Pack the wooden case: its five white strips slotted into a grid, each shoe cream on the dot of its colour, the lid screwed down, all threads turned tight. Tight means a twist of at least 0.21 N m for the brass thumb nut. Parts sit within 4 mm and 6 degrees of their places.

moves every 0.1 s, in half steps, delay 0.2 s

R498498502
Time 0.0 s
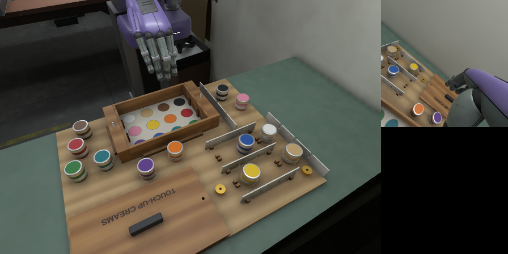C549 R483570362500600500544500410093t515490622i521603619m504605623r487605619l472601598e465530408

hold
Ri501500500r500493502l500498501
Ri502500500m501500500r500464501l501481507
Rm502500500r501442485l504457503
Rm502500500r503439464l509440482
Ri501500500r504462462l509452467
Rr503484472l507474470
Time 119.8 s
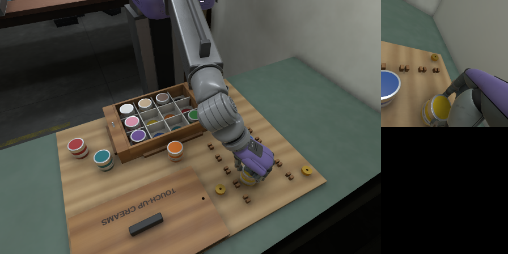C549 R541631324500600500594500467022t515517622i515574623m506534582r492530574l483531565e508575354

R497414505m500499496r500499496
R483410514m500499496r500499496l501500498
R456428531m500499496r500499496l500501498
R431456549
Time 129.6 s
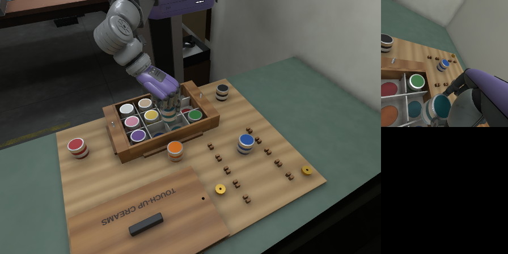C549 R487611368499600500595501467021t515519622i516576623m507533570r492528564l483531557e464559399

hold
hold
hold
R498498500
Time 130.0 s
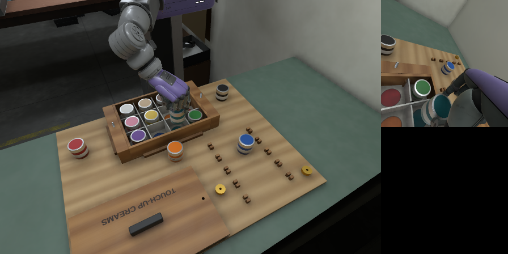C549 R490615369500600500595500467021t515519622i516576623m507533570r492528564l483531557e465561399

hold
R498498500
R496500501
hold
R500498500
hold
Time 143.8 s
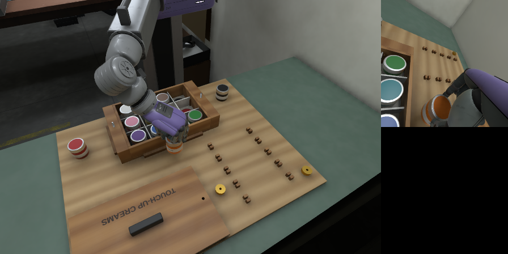C549 R488615346500600500598500482021t515517622i515574623m507532574r492528568l483530559e462560374

R484488592500510500500
R484500598500512500500
R484502598502512500500m500501499r500501498l501500500
R485506594502510500500
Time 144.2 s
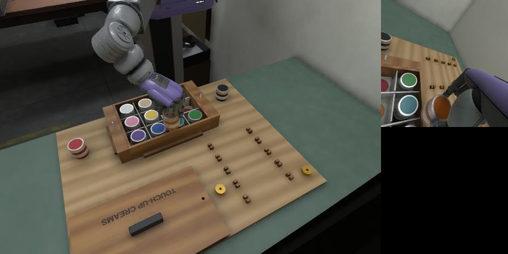C549 R485609363500600499597500475021t515517622i515574623m507532571r492528566l483531557e460556395

R487514585500508500500
R492524553500506500500
R495530524
R497520507
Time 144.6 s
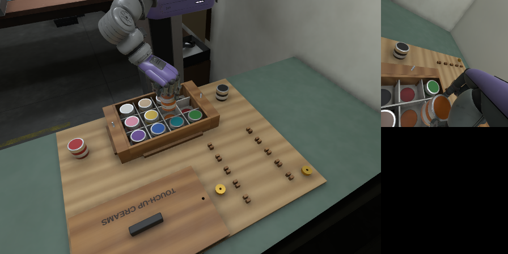C549 R483611382500600499595500468021t515517622i515574623m507533570r493529565l483531557e459559413

hold
hold
hold
R500520500
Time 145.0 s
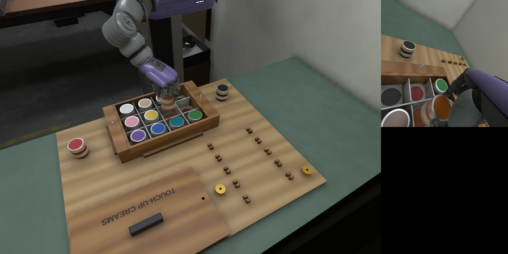C549 R482615384500600500595500467021t515517622i515574623m507533570r493529565l483531557e459561414

R500544500
R500556500
R500554500
R500540502
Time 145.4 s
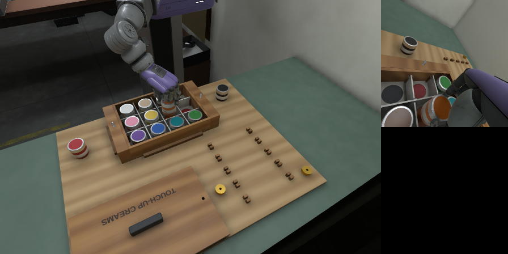C549 R482623384500600500595500467021t515517622i515574623m507533570r493529565l483531557e459568414

R500522500t500510498i501491499
R500508500t500503500i500497500
Rt500499500i500501500r500499500
Rr500499500
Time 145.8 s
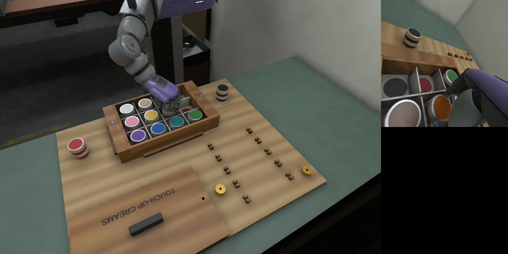C549 R482629384500600500595500467022t515517622i515575623m507533570r493529565l483531557e459573413

Rt500499500r500500499
R498500502t500499500i500501500r500501500
Rt500497500i500503500
Rt500496500i500505500
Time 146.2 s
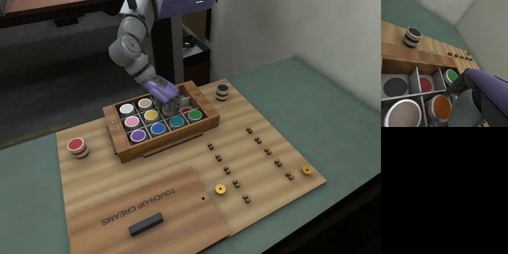C549 R482629384500600500595500467024t515515622i515576623m507533570r493528565l484531557e459573413

R500498500t500498500m500500504r500500502l500500502
R500486500m500501507r499500503
R500466502l500500502
R509448514500494500500t500499500i500502500m499502507r499500503l500499505
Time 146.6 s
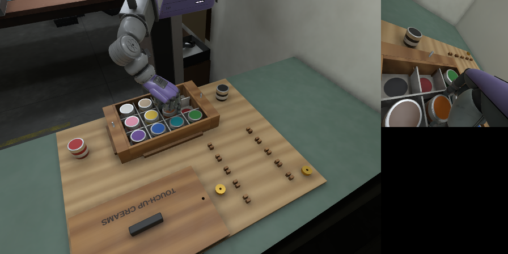C549 R482628384500600500595500467029t515513622i515581623m507533574r493529567l483530558e459572413

R523440536500484500500m499502508r500500503l499501508
R530452549500480500500m500501503r500501503l499501506
R529478545502482500500m500501503r500501503l500501504
R519496530502486500500m500501503r499501503l500501502
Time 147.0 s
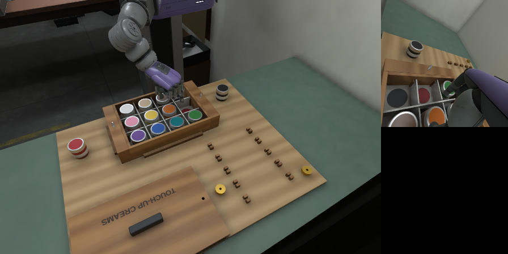C549 R486618390500600499597500476032t515512622i515583623m506535582r492529572l482531565e462563418

R507500513r499501503l500501502
Rm500501503r500501503l500501502
Rm500501503r500501503l500501502
Rl500501504
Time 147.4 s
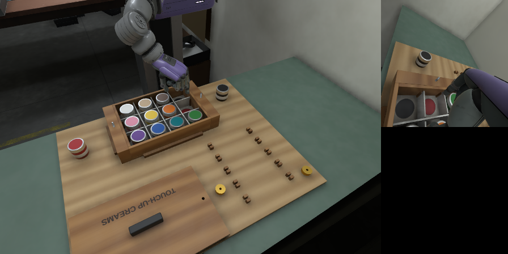C549 R489617394500600500598500482032t515512622i515583623m506536586r492531577l482532568e464563420

hold
Rl500500502
B500494500
B501485500
B503474500
R496500499 B504464500
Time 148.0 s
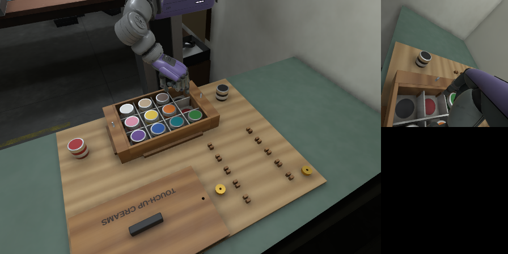C549 R488617393500600500598501482033t515512622i515583623m506536587r491531578l482532570e461563418

B504455500
B504448501
B505442501
B506438500
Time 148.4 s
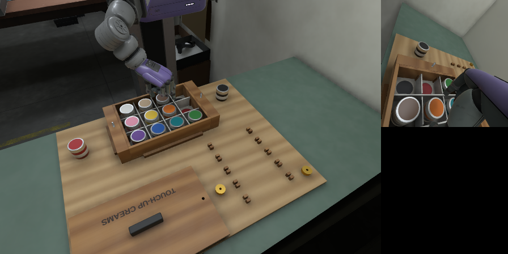C549 R473617384500600500598500482033t515512622i515583623m506536587r491531578l482532570e445563408

B506435500
B506434500
B506435501
B506439501
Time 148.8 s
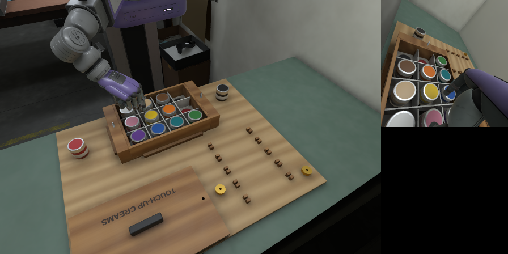C549 R449617370500600500598500482033t515512622i515583623m506536587r491531578l482532570e421563393

B505442500
B504448500
B504457500
B503466500
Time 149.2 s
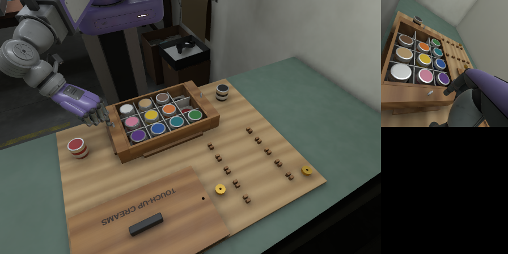C549 R426617356500600500598500482033t515512622i515583623m506536587r491531578l482532570e399563380

B502475500
B501485500
hold
hold
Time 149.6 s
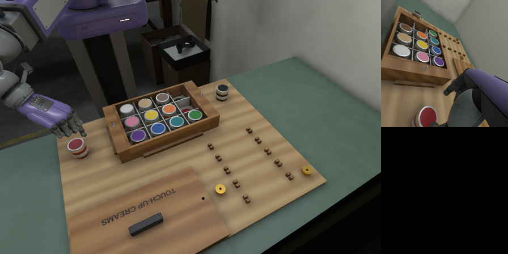C549 R415617348500600500598500482033t515512622i515583623m506536587r491531578l482532570e389563374

hold
hold
hold
R498516500
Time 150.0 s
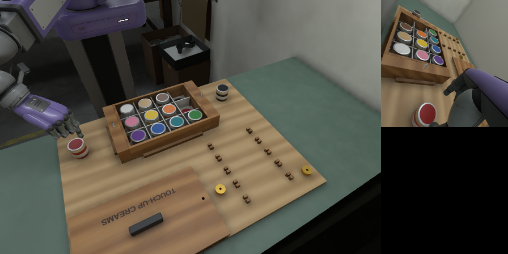C549 R414617348500600500598500482033t515512622i515583623m506536587r491531578l482532570e389563374

R500534502
R500544502
R498546502t500501500i500497500
R498542500t500503500i500498500
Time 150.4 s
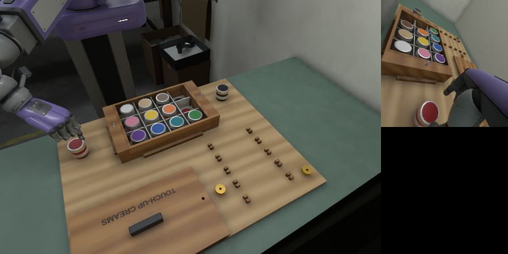C549 R414622348500600500598500482033t515512622i515583623m506536587r491531578l482532570e389568374

R500536500t501505500i501494500m500500499r500500498l501500500
R500520502t501500500i500498500m499500500r500500499
Rt500502500i500495500m499500500
Rt500502500i500494500
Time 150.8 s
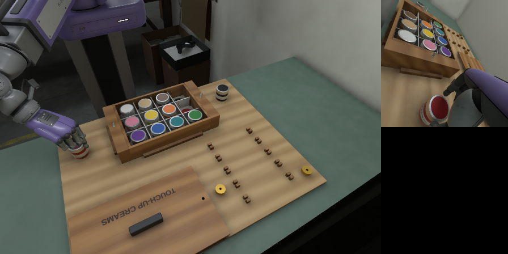C549 R414631349500600500598500482027t515515622i515579623m506536586r491531578l482532570e389574374

Rt500503500
Rt500503500i500501500m501500500
Ri500497500
Rt500507499i500492500m501499497r500499497l501500498
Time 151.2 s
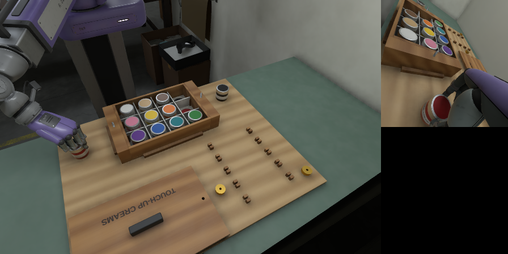C549 R414631349500600500598500482025t515516622i515576623m506536587r491531578l482532570e389574374

Rt501511498i501487499m500498496r500499496l501499496
Rm500498496r500499496l502499496
R500492500t501516497i502484498m500498496r500499496l502499496
R500474500m500498496r500499496l501500496
R500450500i501485498m500499496r500499496l501499496
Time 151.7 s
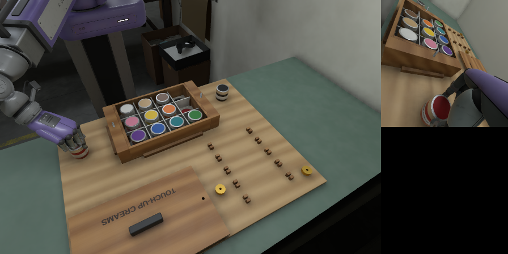C549 R414631349500600500598500482023t515517622i515574623m507534583r492530574l483531566e389574374

R500424502m500499496r500499496l501499496
R508408506500496500500m500499496r500499496l501500496
R535420521500482500500m500499496r500499496
R565446534500468500500m500499496r500499496
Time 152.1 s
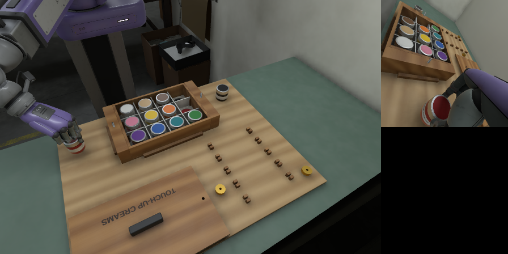C549 R415618349500600500598500483021t515517622i515573623m507533578r492529570l484530561e390561375

R584474544500460500500m500499496r500500496l500501499
R591492549502454498500
R594500550502452498500m500500497r500500497l500500499
R596502550502452500500
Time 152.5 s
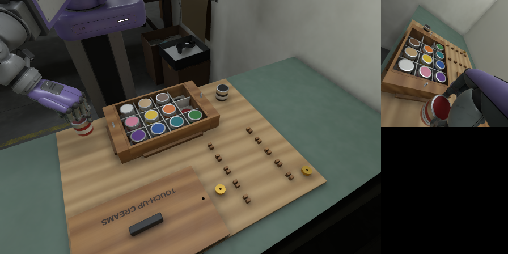C549 R429608356499600499600501507021t515517622i515573623m507532573r492528566l484531557e404555376

R596502550502454500500
R596502550502452498500
R596500550500452498500
R594500550500452498500
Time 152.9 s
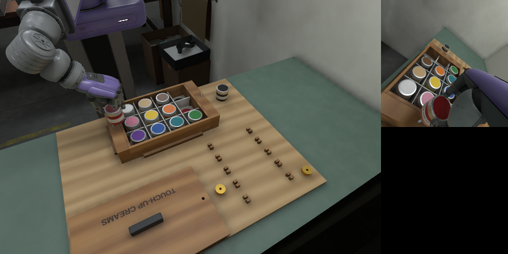C549 R450609367499600500591501541021t515517622i515573623m507532571r492528565l483531556e424556376

R594502552502452498500
R596502550502454498500
R596500550502452500500
R596500550502452500500
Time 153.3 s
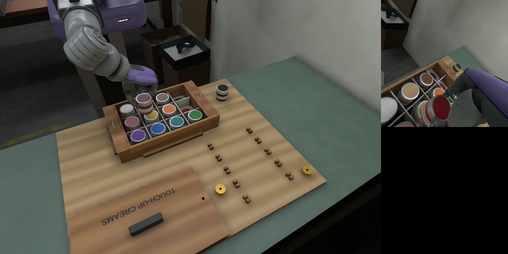C549 R471609377499600499571501571021t515517622i515573623m507532571r492528565l483531556e447556379

R593506548502454498500
R584512546502458498500
R557524532502472498500
R526532515502488498500
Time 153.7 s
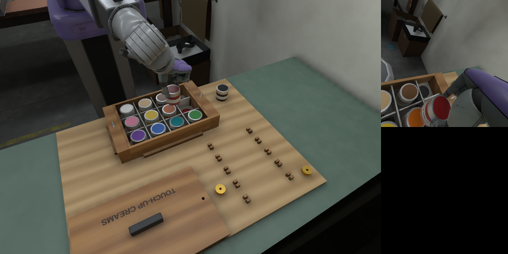C549 R491610388499600499542501591021t515517622i515573623m507532571r492528565l483531556e471557382

R505522503502496498500
hold
R498498500500500500500
R498498500
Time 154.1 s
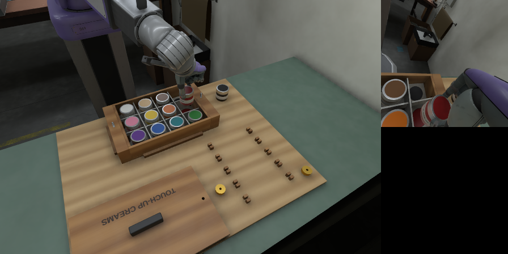C549 R497615391500600500533500594021t515517622i515573623m507532571r492528565l483531556e475561383

R498502500
R496520501
R496540501
R498552500
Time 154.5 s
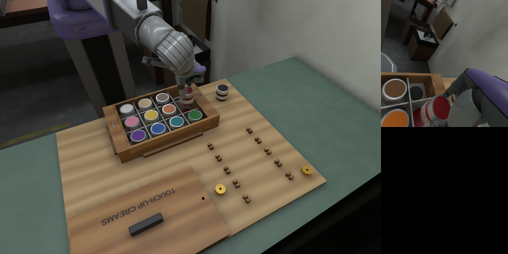C549 R497616391500600500533500594021t515517622i515573623m507532571r492528565l483531556e475563383

R498554500
R498538500
R498520502t500512498i501489499
R498508502t500504500i500496500
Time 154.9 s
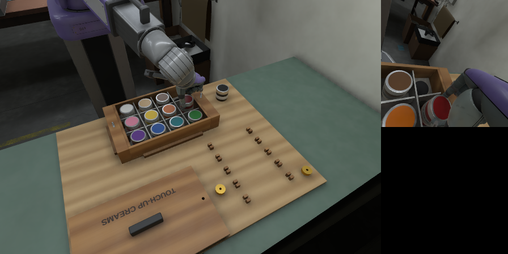C549 R497627391500600500533500594021t515517622i515573623m507532571r492528565l483531556e476572382

R498502500t500499500i500501500r500500501
Rr500500501
Rt500499500r500500499
Rt500499500i500501500r500500499
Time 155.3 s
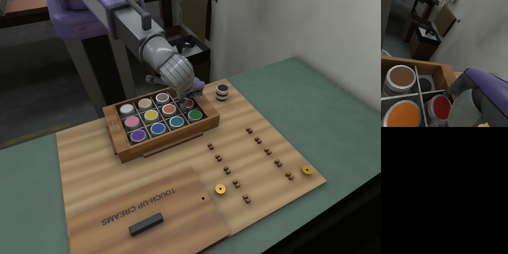C549 R497629391500600500533500594024t515515622i515576623m507532571r492528565l483531556e476573383

Rt500497500i500503500
Rt500494500i500508500m500500503r500500503l500500502
Rm500501506l499500508
Rm499503512r499502507l499500507
R496500499t500496500r499502506l499501509
Rt500495500r499501505
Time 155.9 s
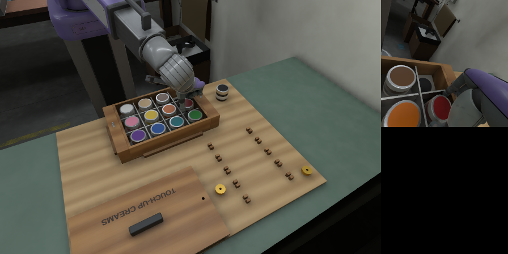C549 R497629391500600500533500594028t515512622i515579623m507532575r492528569l483530561e476573383

Ri500504500m500501503r500501503l500501506
Rt501494500i500504499m500501503r500501503
Rm500501503
Rm500501503r500501502l500501502
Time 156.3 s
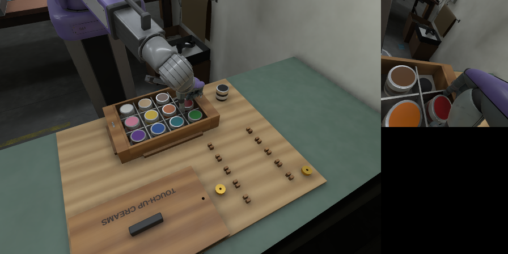C549 R497629391500600500533500594031t515512622i515581623m506535583r491530576l482531568e475573382

Rt501493500i500505499m500501502
Ri500505499
hold
R498492500t500493500
R498472500t500492500i499506499
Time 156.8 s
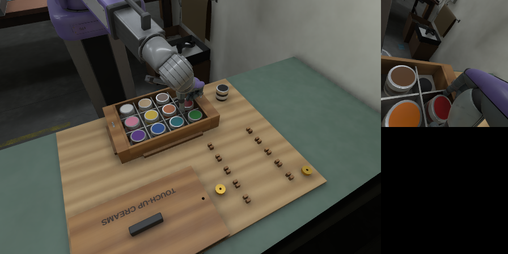C549 R497629391500600500533500594032t515511622i515581623m506536587r492531578l482532570e475573382

R508450506t500496500i499504500
R530438522t500502500i499501500
R554444537
R572468547t500503500
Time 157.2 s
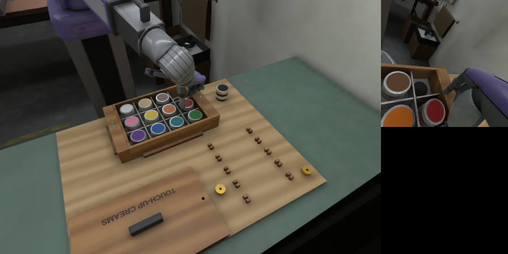C549 R499620393500600500533500594039t515506622i515585622m506536587r492531578l482532570e478566384

R582492553t500504500
R587500556
R582506555i500499500
R578516552
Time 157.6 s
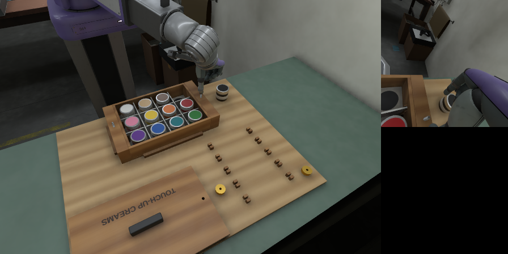C549 R517617404499600500533501594034t515511622i515584622m506536587r492531578l482532570e493563393

R561528541
R534536523
R512534509
R500518502
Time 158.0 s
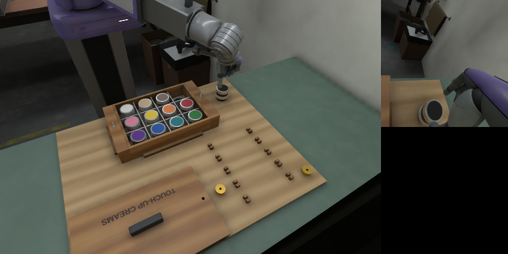C549 R530622412499600500533500594033t515512622i515583622m506536587r492531578l482532570e505568399

hold
hold
R498510500
R498524500i500496500
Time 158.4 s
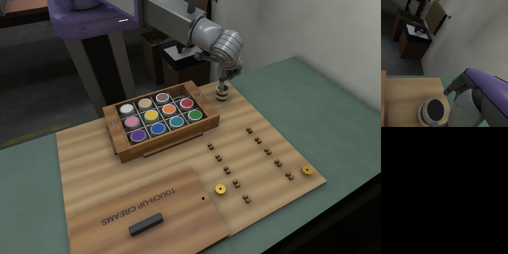C549 R531625413500600500533500594033t515512622i515583622m506536587r492531578l482532570e505570400

R498528500t500503500
R498522498
R498512498t500503500
Rt500501500i500497500r500500499
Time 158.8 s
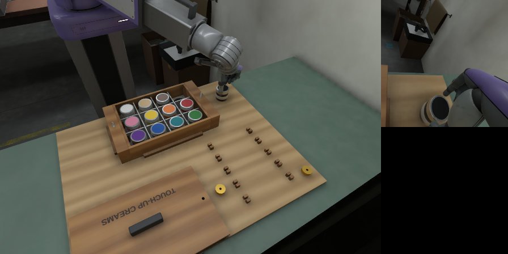C549 R531630413500600500533500594029t515514622i515580622m506536587r492531578l482532570e505575399

Rt500505499i500492500m500499498r500499497l501500498
Rt500501500i500498500m500501500r500500499l501500500
Rt500503500m500501500
Rt500501500i500498500
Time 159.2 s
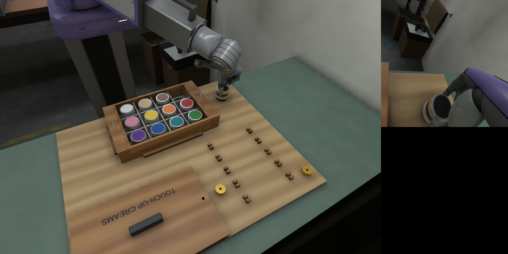C549 R531631413500600500533500594024t515517621i515576623m506536586r492531577l482532569e505575399

Rt501506499i501492500m500499498r500499498l500500499
Rt501510498i501487499m500498496r500499496l501499496
Rm500498496l502499496
Rt501511498i501488499m500498496r500499496l502500496
R498496500m500498496r500499496l502500496
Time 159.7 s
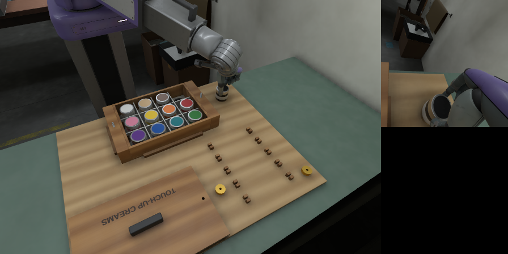C549 R531631413500600500533500594022t515517621i515575623m506535583r492531575l483531566e505575399

R498492500t501512498m500499496r500499496l501499496
R498476500m500499496r500499496l501499496
R498454500m500499496r500499496l500499496
R496426501m500499496r500499496
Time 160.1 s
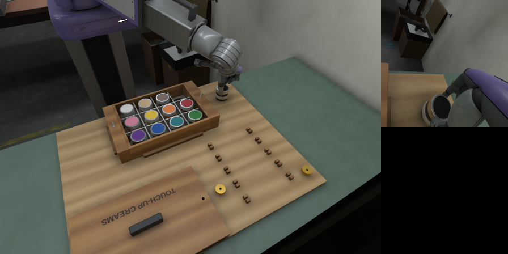C549 R531629413500600500533500594021t515517622i516574623m506533578r492529571l484530561e505573399

R492410500m501499496r500499496l500500498
R466418495m501499496r500500496l500501499
R436440490
R414466485m500500497r500500497l500501499
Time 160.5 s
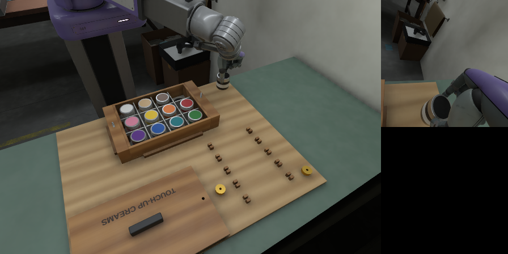C549 R528613412500600500533500594021t515517622i516574623m507532573r492528567l483530558e502559400

R403490481
R399500482
R397502482
R402508484
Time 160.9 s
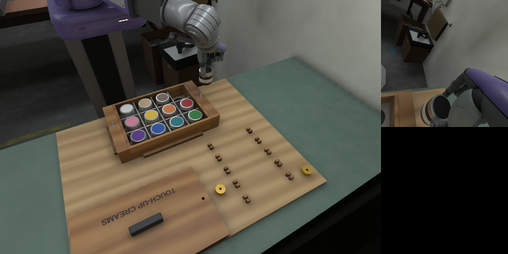C549 R508609409500600500533500594021t515517622i516574623m507532571r492528565l483531556e484556398

R411514486
R442524491
R474530494
R491522498
